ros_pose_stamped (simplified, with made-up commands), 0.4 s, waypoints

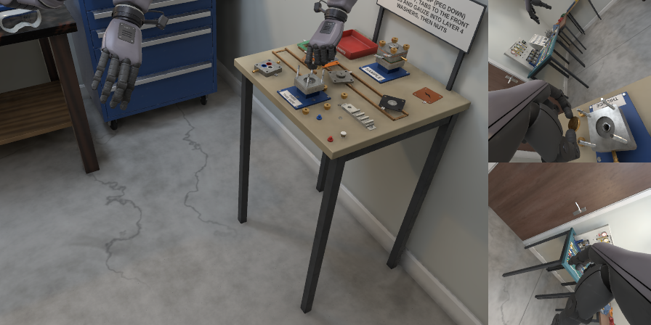R 338 -368 261, -13 -48 -87, 90 -42 9, 96, tips 15 -12 123, 26 105 124, 5 106 125, -16 106 122, -40 102 103. L 415 248 109, 19 -3 -98, -11 99 -5, 9, tips 15 -28 108, 22 -60 110, 5 -45 63, -12 -43 56, -28 -40 51. Base. Camera 1108 -761 797, -52 53 -66, 70 72 3
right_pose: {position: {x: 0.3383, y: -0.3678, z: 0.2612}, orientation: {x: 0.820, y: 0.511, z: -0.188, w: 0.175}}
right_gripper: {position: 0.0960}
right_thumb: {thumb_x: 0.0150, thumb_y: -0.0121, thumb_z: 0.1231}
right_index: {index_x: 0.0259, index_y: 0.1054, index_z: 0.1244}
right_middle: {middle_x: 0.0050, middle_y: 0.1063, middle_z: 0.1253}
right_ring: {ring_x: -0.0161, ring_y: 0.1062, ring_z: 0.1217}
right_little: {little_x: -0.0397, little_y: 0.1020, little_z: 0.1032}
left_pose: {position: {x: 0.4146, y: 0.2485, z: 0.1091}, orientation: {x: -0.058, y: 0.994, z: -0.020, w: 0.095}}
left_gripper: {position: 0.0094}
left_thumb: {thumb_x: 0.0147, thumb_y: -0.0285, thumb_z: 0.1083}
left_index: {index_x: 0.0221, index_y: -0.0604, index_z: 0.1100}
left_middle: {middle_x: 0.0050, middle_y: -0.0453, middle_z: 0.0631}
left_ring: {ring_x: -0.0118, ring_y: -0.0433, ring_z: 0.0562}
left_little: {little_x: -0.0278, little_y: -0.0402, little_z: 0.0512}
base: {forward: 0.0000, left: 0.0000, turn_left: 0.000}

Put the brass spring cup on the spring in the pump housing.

right_pose: {position: {x: 0.3388, y: -0.3682, z: 0.2616}, orientation: {x: 0.820, y: 0.511, z: -0.188, w: 0.176}}
left_pose: {position: {x: 0.3875, y: 0.2511, z: 0.0716}, orientation: {x: 0.004, y: 0.995, z: -0.029, w: 0.090}}
left_gripper: {position: 0.0000}
left_thumb: {thumb_x: 0.0165, thumb_y: -0.0340, thumb_z: 0.1068}
left_index: {index_x: 0.0221, index_y: -0.0548, index_z: 0.1077}
left_middle: {middle_x: 0.0050, middle_y: -0.0448, middle_z: 0.0634}
left_ring: {ring_x: -0.0117, ring_y: -0.0433, ring_z: 0.0561}
left_little: {little_x: -0.0275, little_y: -0.0403, little_z: 0.0511}
base: {forward: -0.0001, left: 0.0000, turn_left: 0.000}
